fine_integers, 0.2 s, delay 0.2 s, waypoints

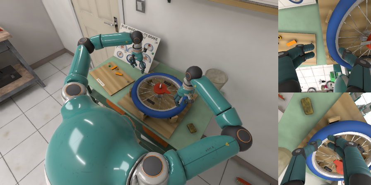R 490 -124 156, -1 0 -100, -77 64 1, 13, tips 0 -16 146, 12 15 147, -12 14 147. L 521 255 178, 1 -1 -100, -11 -99 1, 62, tips 0 47 145, 12 -32 133, -12 -33 134. Base. Camera -11 -248 820, 46 42 -78, 68 -74 0
48972,-12361,15573,13383,-28341,-105,1338,0,-1567,14569,1151,1515,14677,-1151,1448,14683,52148,25484,17843,31228,-1686,173,6199,0,4658,14493,1152,-3217,13295,-1151,-3285,13432,0,0,0

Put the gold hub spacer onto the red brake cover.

48971,-12395,15496,13389,-28355,-58,1387,0,-1615,14550,1151,1526,14658,-1151,1497,14680,52382,36448,13800,29965,8844,151,3405,0,2889,12946,1152,-2217,12995,-1152,-2094,13112,12,-15,5
